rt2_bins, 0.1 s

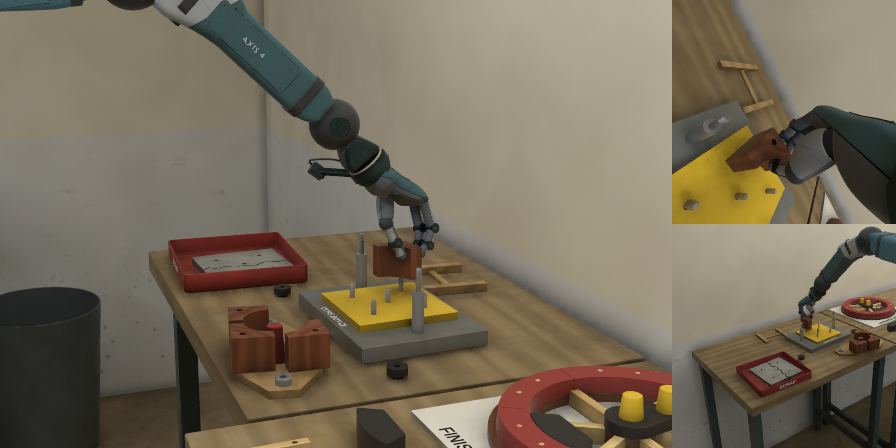R 737 -303 959, -2 -25 -97, 99 -10 0, 17, tips 15 32 124, 24 65 125, 6 63 124. Base. Camera -231 -1350 1361, 60 76 -24, 79 -62 0

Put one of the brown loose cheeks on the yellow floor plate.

0 127 127 126 129 128 126 248 128 128 128 128 128 128 128 128 128 128 128 128
